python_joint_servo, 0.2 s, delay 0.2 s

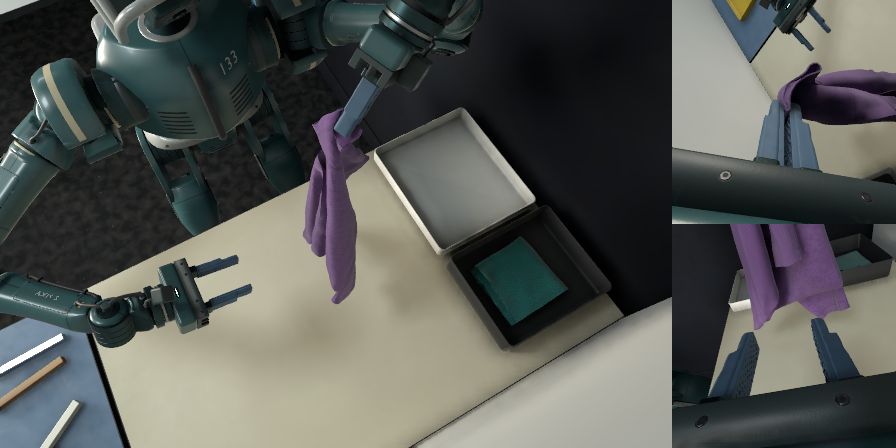R joints 72 62 -75 109 -34 46 -70, 430 -90 994, 1 96 -28, 100 -1 0, 49. L joints 114 33 -50 73 116 -104 -87, 441 123 1309, 17 -66 -73, -44 61 -66, 3. Torso joints 317. Base. Camera 747 -44 1807, -36 17 -92, 47 88 -2
right.servo_j([1.250, 1.076, -1.301, 1.910, -0.587, 0.811, -1.229])
right.gripper.move(0.049)
left.servo_j([1.988, 0.574, -0.876, 1.275, 2.030, -1.812, -1.516])
left.gripper.move(0.003)
torso.move(0.317)
base.move(0.000, 0.000, 0.000)

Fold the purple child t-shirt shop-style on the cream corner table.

right.servo_j([1.272, 1.043, -1.298, 1.928, -0.597, 0.770, -1.185])
right.gripper.move(0.044)
left.servo_j([1.980, 0.511, -0.868, 1.118, 2.115, -1.904, -1.741])
left.gripper.move(0.000)
